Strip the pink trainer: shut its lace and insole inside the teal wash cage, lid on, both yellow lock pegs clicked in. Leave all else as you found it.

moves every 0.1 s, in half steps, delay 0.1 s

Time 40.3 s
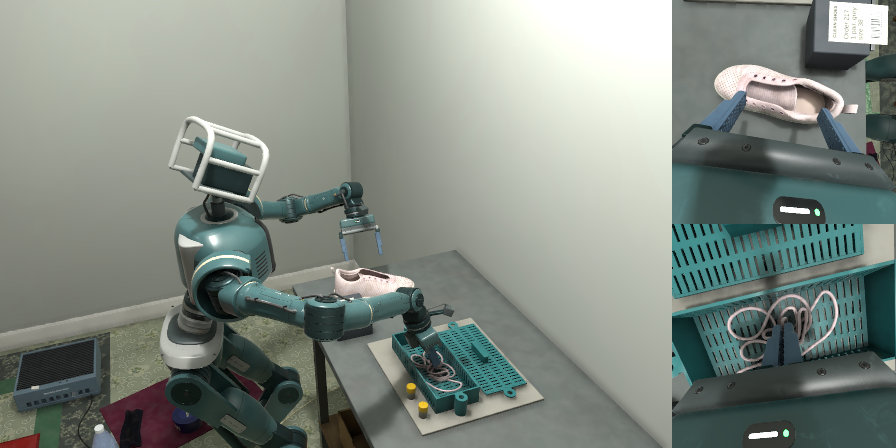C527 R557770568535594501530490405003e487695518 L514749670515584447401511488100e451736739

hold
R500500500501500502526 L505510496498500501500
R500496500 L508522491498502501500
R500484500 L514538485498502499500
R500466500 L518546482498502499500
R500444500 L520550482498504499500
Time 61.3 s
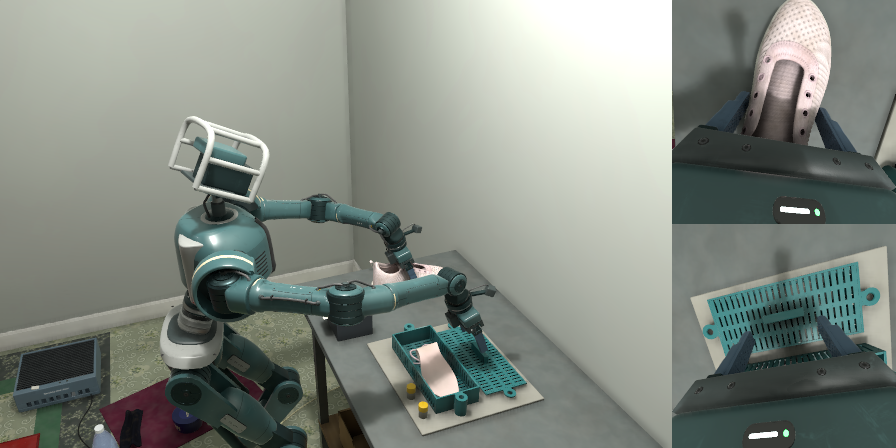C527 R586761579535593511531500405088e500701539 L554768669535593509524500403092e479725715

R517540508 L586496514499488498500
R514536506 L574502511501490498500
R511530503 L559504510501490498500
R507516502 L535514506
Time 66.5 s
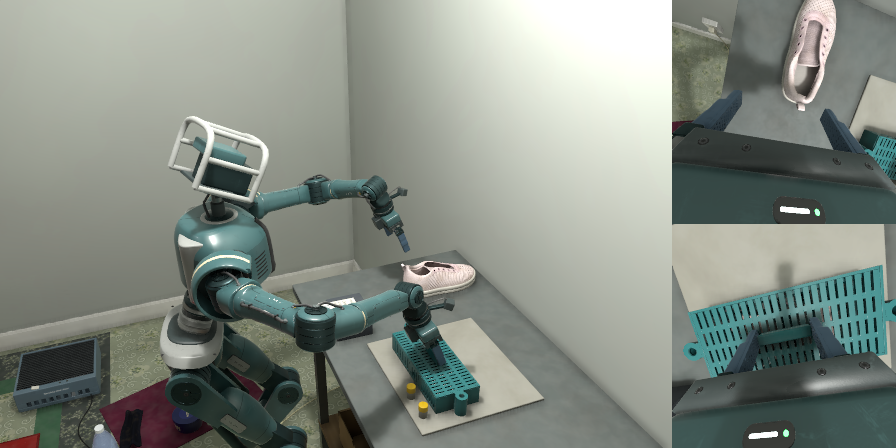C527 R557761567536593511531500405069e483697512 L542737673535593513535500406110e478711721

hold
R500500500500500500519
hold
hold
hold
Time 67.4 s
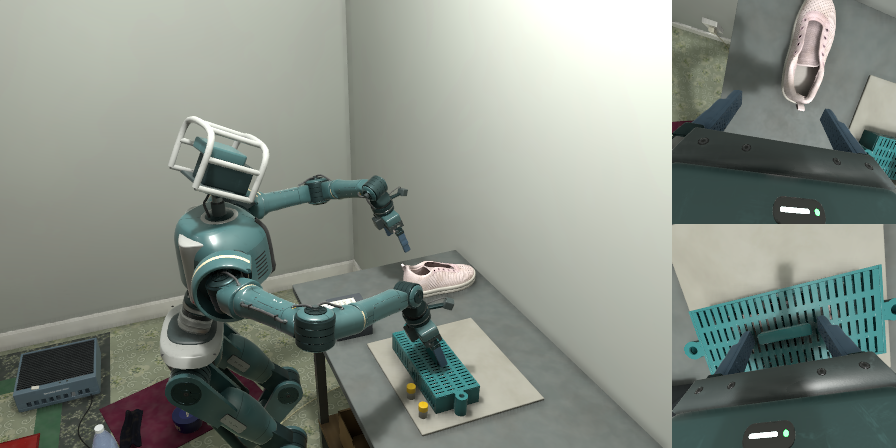C527 R556760567536593511531500405088e482696511 L542737673535593513535500406110e478711721

R471448471501506502460
R463458446501514502460 L500500500
R460480420499520502500
R459496404499524504500
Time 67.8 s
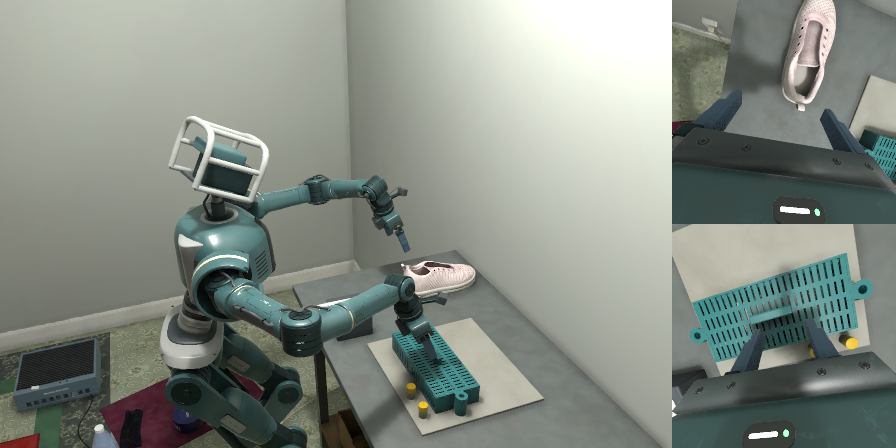C527 R549751556536593508522500403049e472695503 L542737673535593513535500406110e478711721

R458498402501526504500
R462496407501526502500
R465498417499524502500
R472500435499518502500
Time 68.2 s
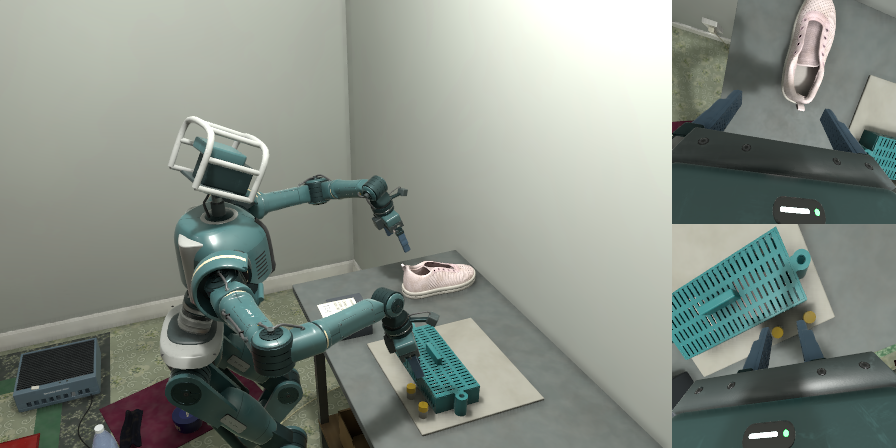C527 R541751538535594502506500400036e461698495 L542737673535593513535500406110e478711721

R482500455498512501500
R491500476498506501500
hold
hold
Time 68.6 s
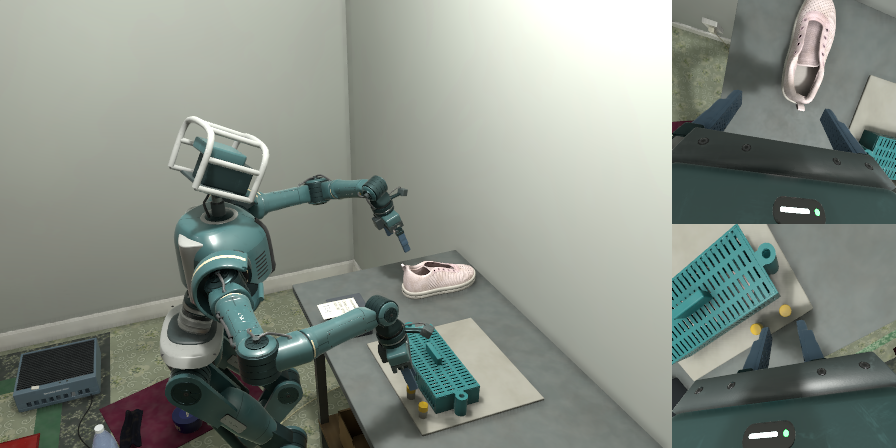C527 R538751530535594499498500400036e454700492 L542737673535593513535500406110e478711721

R500500500
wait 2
R506514498
R512530498
R518552497e517498508
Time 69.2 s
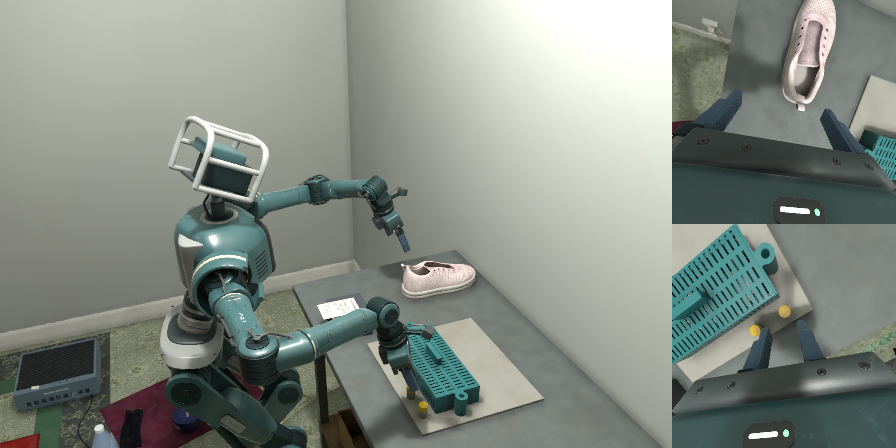C527 R539753529535594499498499400036e455700492 L542737673535593513535500406110e478711721

R524564497
R524560497
R518550497
R514540498
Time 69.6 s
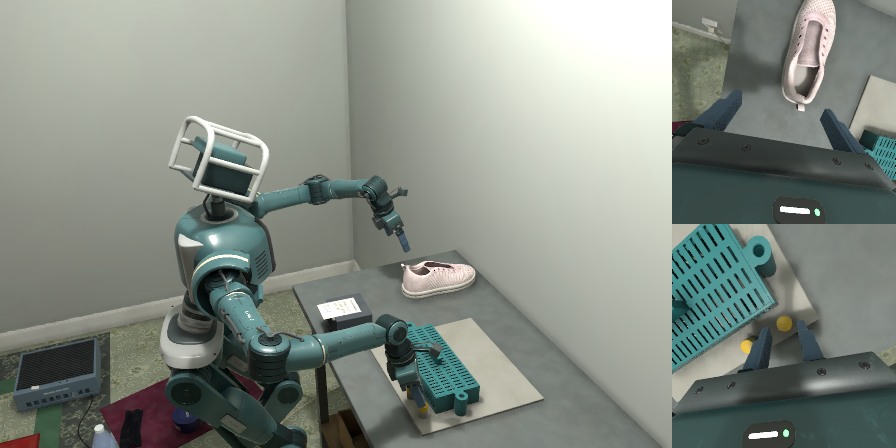C527 R544766529534594499498499400036e460701494 L542737673535593513535500406110e478711721

R511532501
R506520500
hold
hold
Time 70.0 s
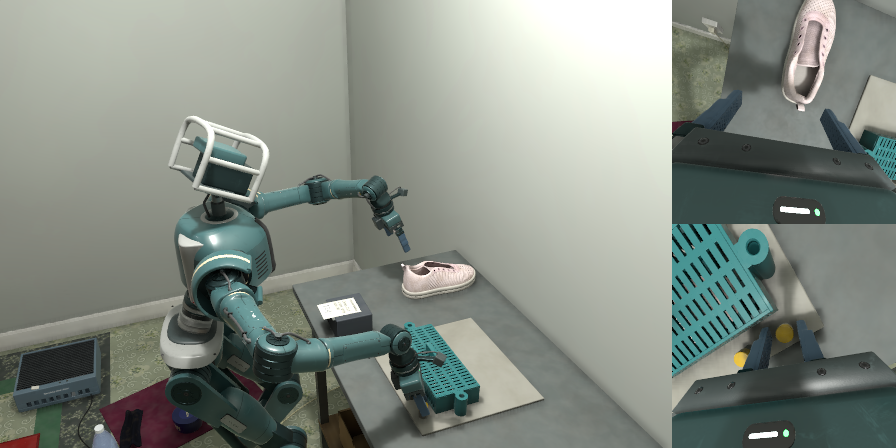C527 R545771529534594499498500400036e462702495 L542737673535593513535500406110e478711721

R500498500500500500464
hold
R500500500
hold
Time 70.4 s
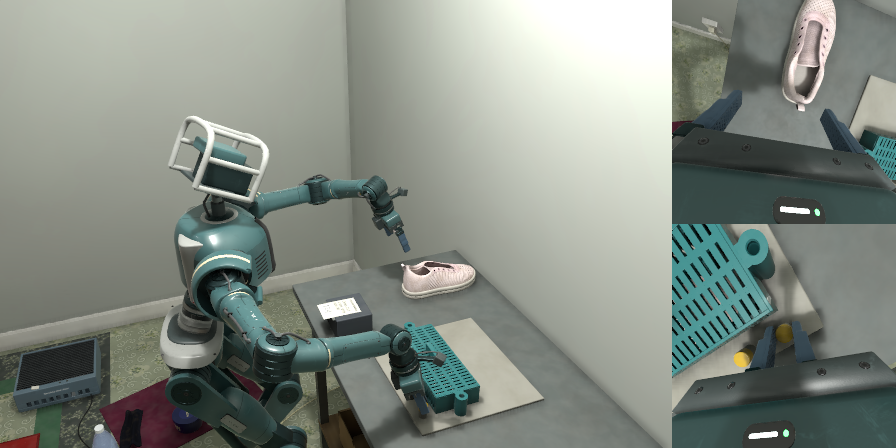C527 R545771529534594499498500400022e462702495 L542737673535593513535500406110e478711721

hold
hold
R500486500
R500468500
R500444500
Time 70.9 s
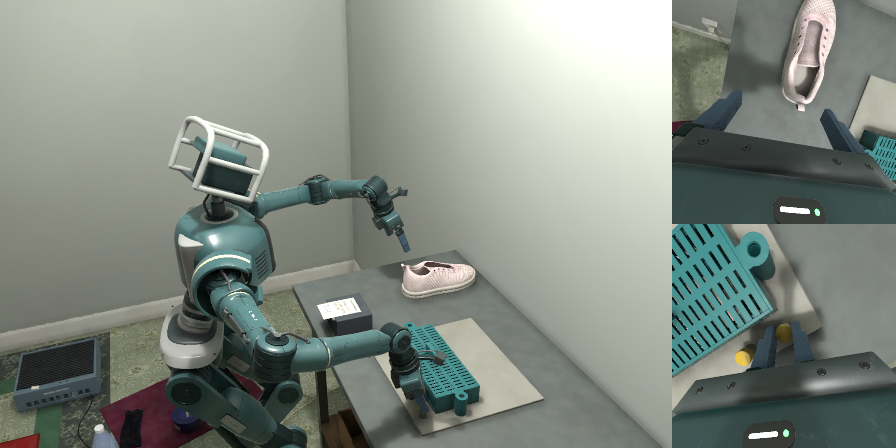C527 R545768529534594499498500400022e461701495 L542737673535593513535500406110e478711721

R502430501500502500500
R518430505500506500500
R538442509500512500500e533472521
R558472512500520500500
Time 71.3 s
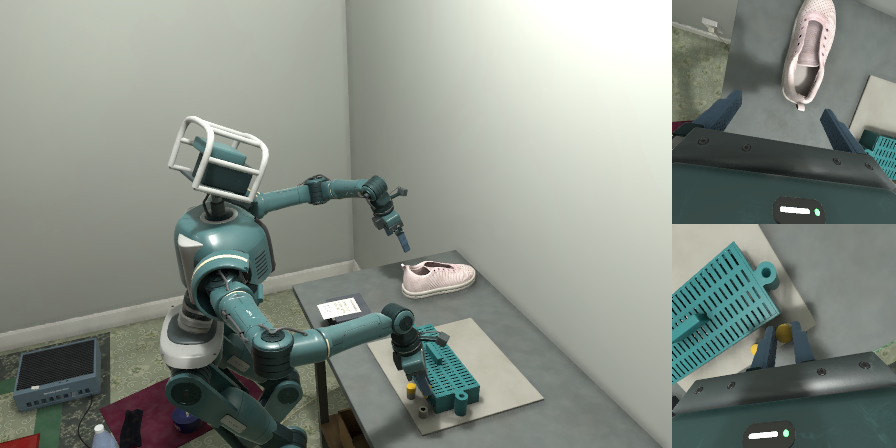C527 R548755529535594498495500400022e461699495 L542737673535593513535500406110e478711721

R567498515500526500500
R558512514500522500500
R542510508499514498500
R520506504499508498500 L500500500
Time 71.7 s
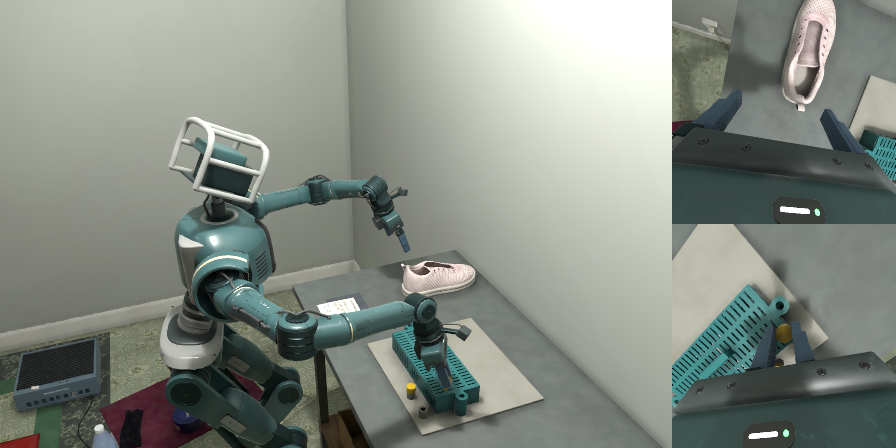C527 R560754532533594493479500402022e473695504 L542737673535593513535500406110e478711721

R506502500
R500500500
hold
hold
hold
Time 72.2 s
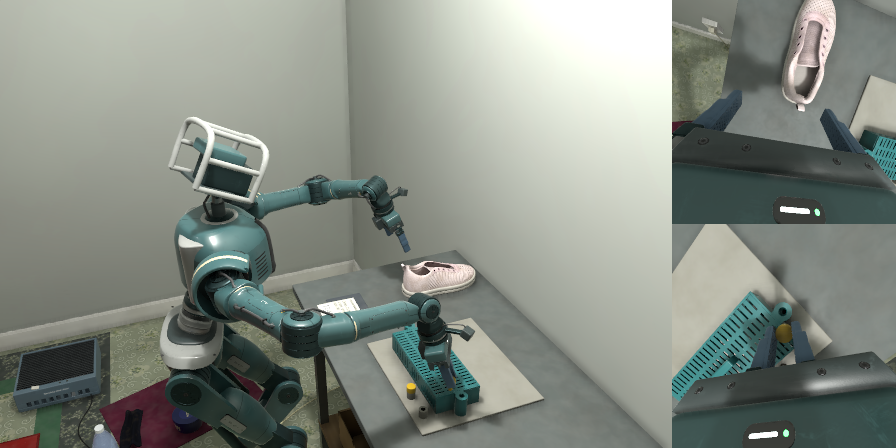C527 R562755533534594492477500403022e476695505 L542737673535593513535500406110e478711721

hold
R513502496
R527504494
R534506494
R532508495
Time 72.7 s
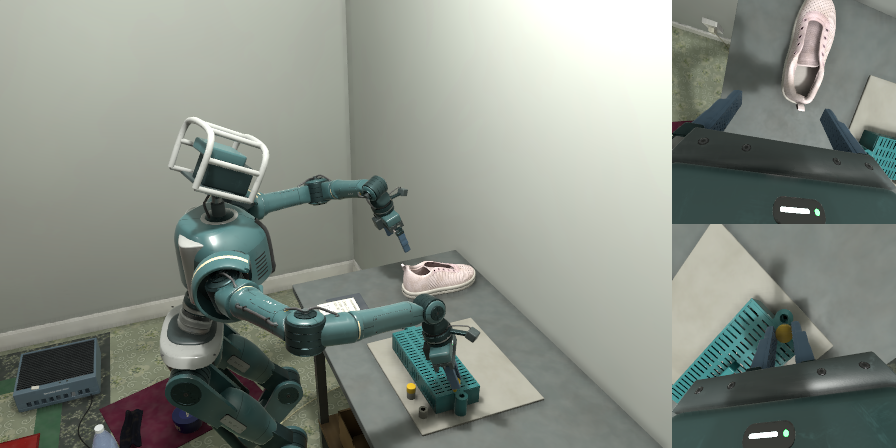C527 R565755532533594492477500403022e478695507 L542737673535593513535500406110e478711721

R518514497
R506518498
R499520498
R500522500
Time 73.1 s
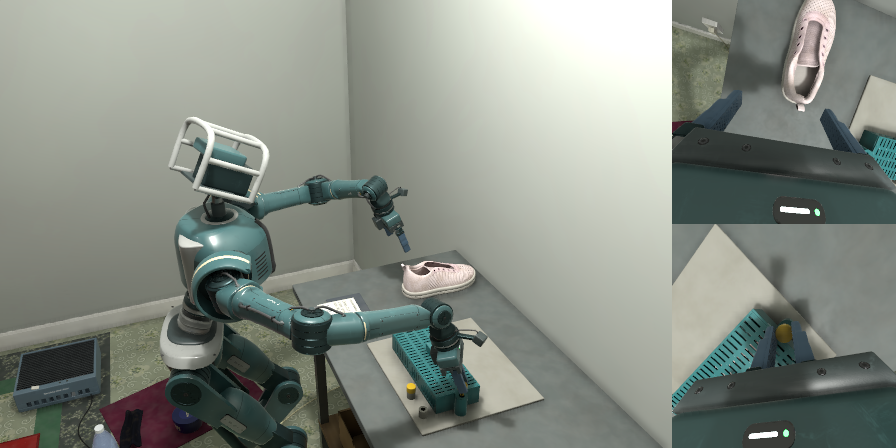C527 R569759531534594492477500403022e481697510 L542737673535593513535500406110e478711721

R500524500
R500530500500498500500
R500536500
R500534500
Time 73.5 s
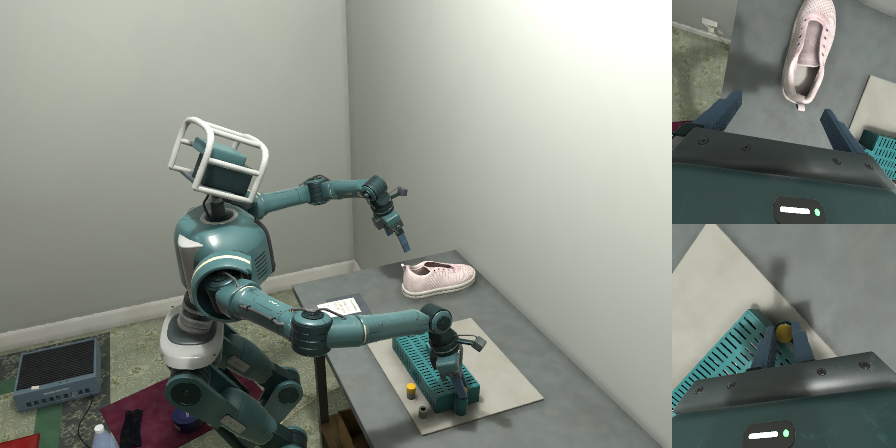C527 R569761531534594492478500403022e481698510 L542737673536593513535500406110e478711721

R500534500
hold
hold
hold
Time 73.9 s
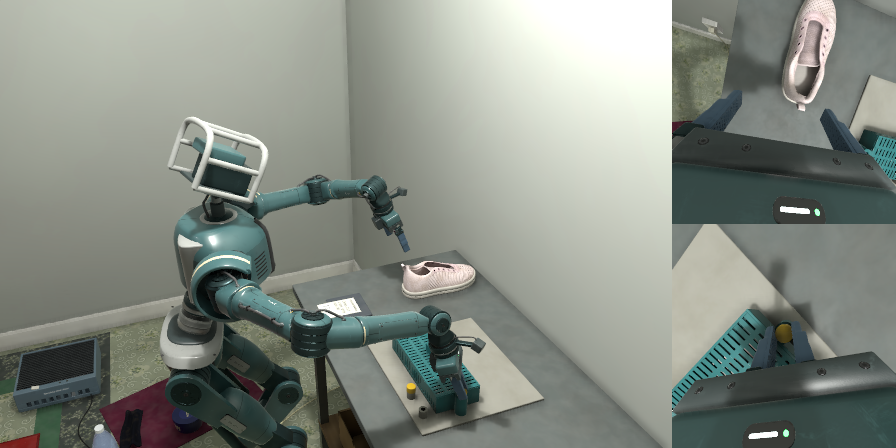C527 R569763531535593492478500403022e481699509 L542737673536592513535500406110e478711721

hold
R500518500
R500512500501500502500
R502506501500500500500
R502500501500500500516
R502498501
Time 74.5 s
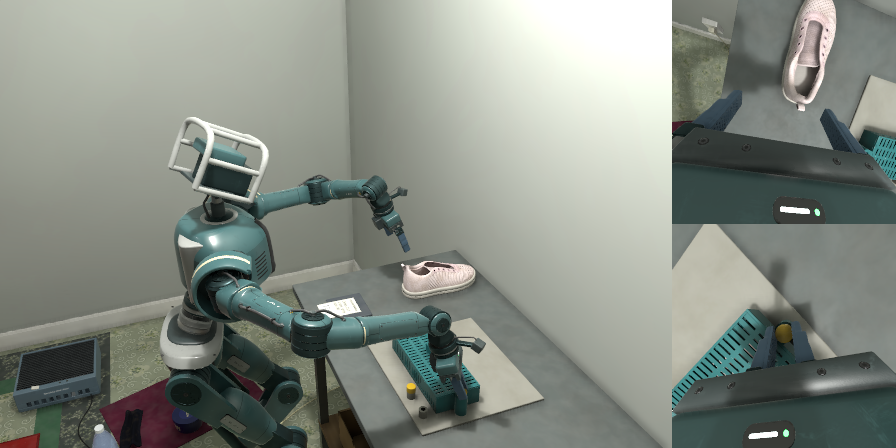C527 R569763531535593492478500403022e481699509 L542737673536593513535500406110e478711721

hold
hold
R500496500
R496486501
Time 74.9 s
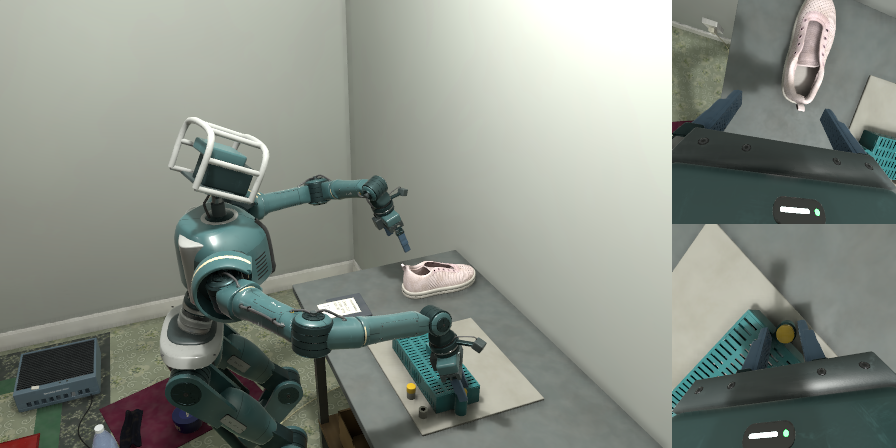C527 R569763531535593492478500403038e481699509 L542737673535593513535500406110e478711721

R490470501
R478452504500498500500
R466444512500496500497
R444458523500492500500e462482470
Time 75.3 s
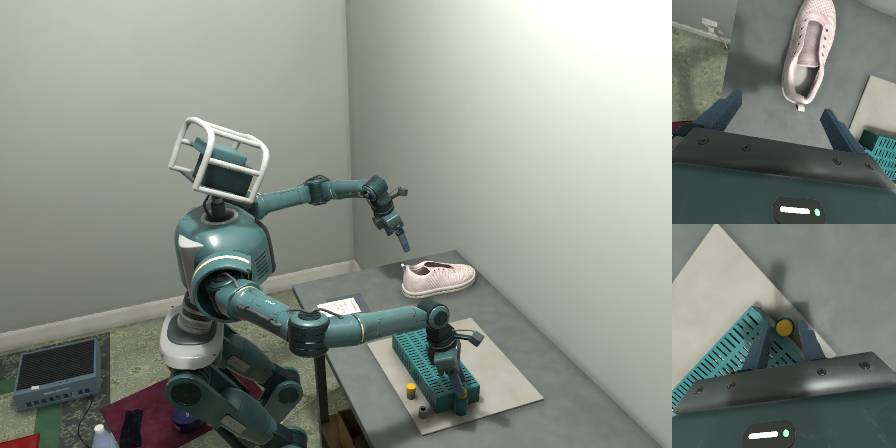C527 R566755532535593492479500402038e477696506 L542737673535593513535500406110e478711721

R422480534501488502500e454486466
R407494538499484502500
R406502541501484502500
R411504539501484504500
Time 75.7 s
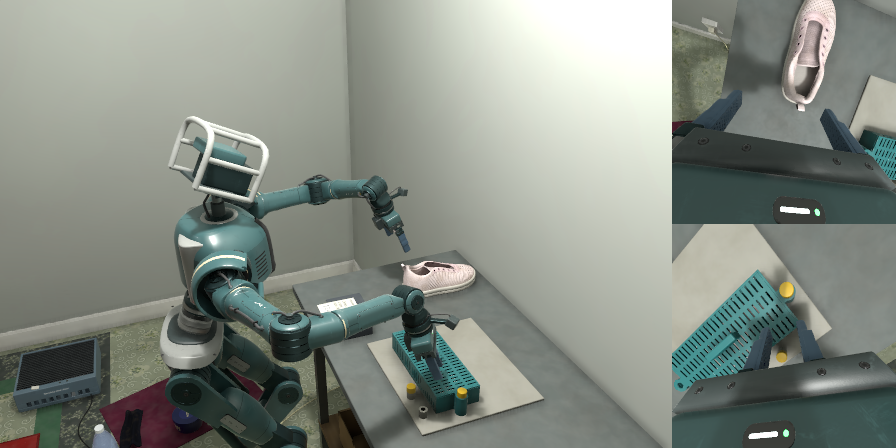C527 R552750538536593495487499401035e469694500 L542737673535593513535500406110e478711721

R422502534501486504500
R441502526501490502500
R461502518501494502500
R479502508501496502500
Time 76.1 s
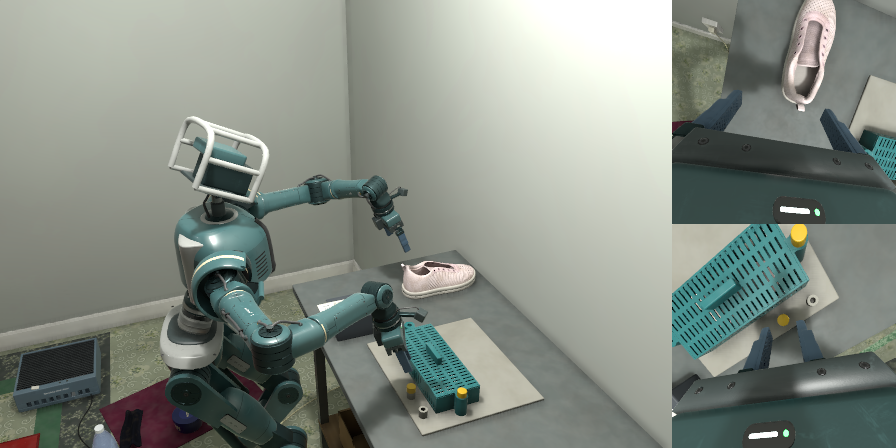C527 R534751546535594499497500400035e460697495 L542737673535593513535500406110e478711721

hold
hold
hold
hold
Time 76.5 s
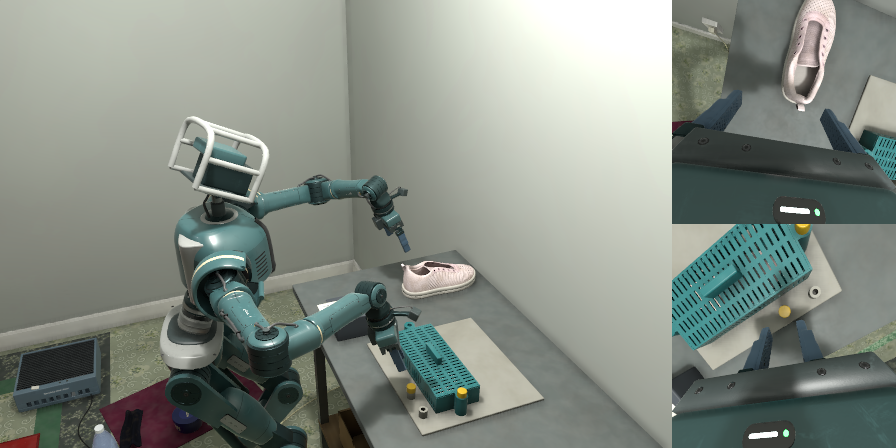C527 R532751546534594499498500400035e459697495 L542737673535593513535500406110e478711721

R504516501
R510532499
R516552497
R520564496
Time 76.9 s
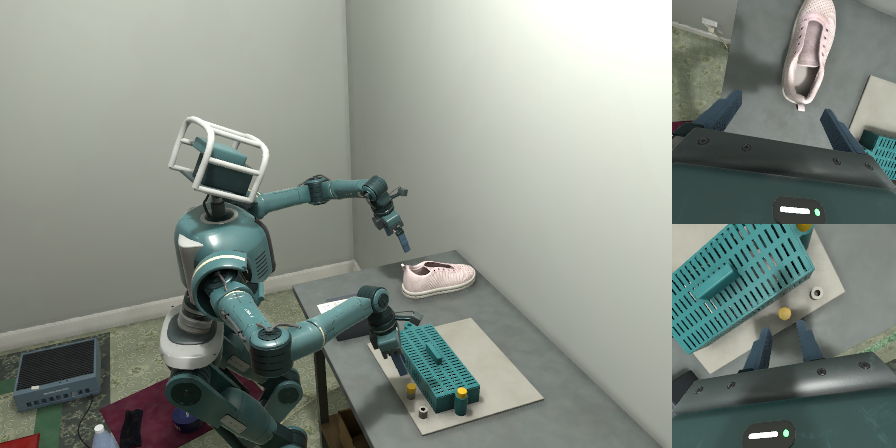C527 R534757546534594499498500400035e461698495 L542737673535593513535500406110e478711721

R520562498
R518550499e520502511
R515540500
R512532498
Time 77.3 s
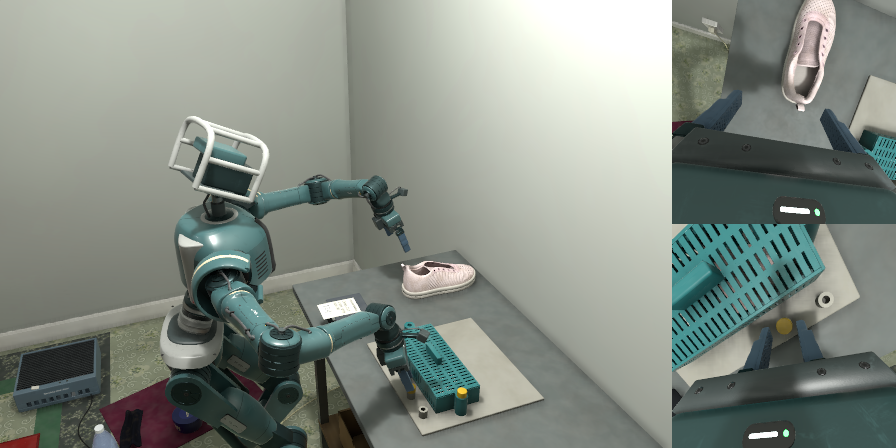C527 R538768546534594499498500400035e464700497 L542737673535593513535500406110e478711721

R506518498
R502506499
hold
R498500501500500500465
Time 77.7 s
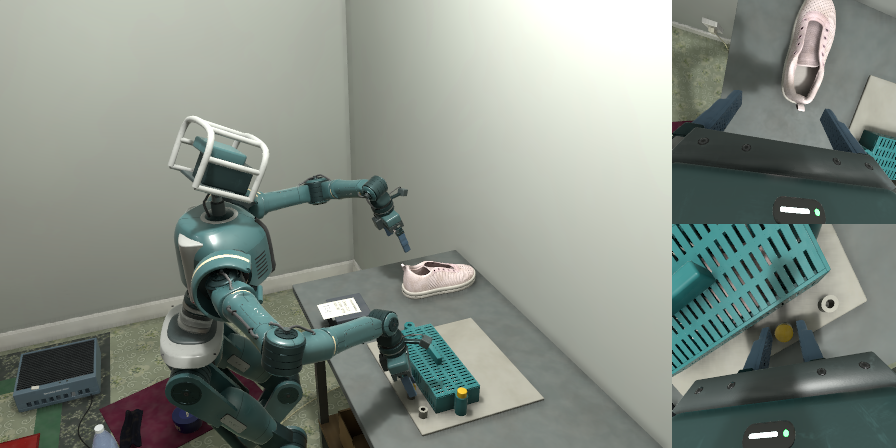C527 R539771546534594499498500400035e466700498 L542737673535593513535500406110e478711721

hold
hold
hold
hold
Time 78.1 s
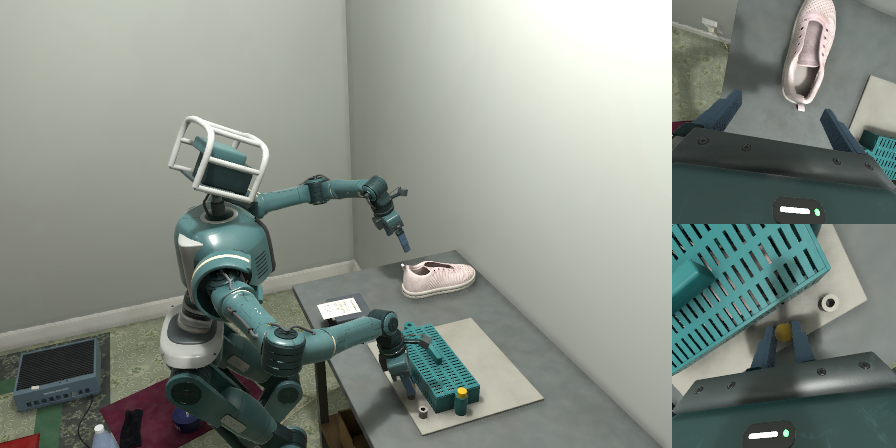C527 R539771546534594499498500400022e466700498 L542737673535593513535500406110e478711721

hold
R500482500
R500464500
R501440502
R501426504
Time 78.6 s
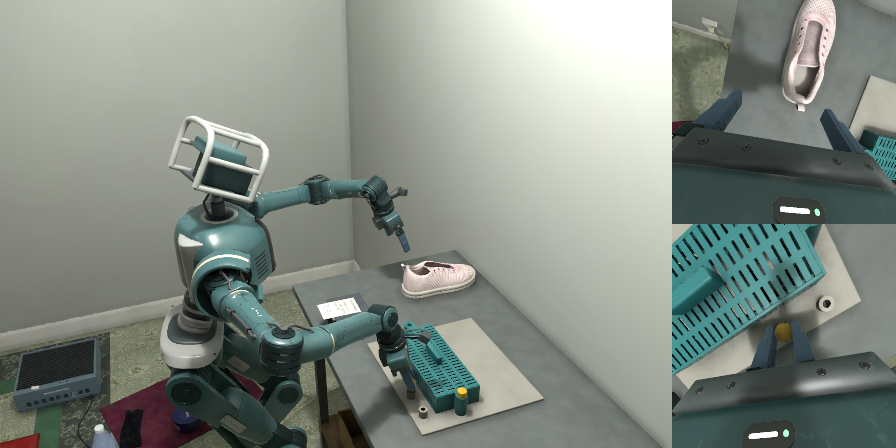C527 R539766546534594499498500400022e465699497 L542737673535593513535500406110e478711721

R499424523500496500500
R498438549500490500500
R499462580498486501500e540472530
R499486601499482502500e554470542
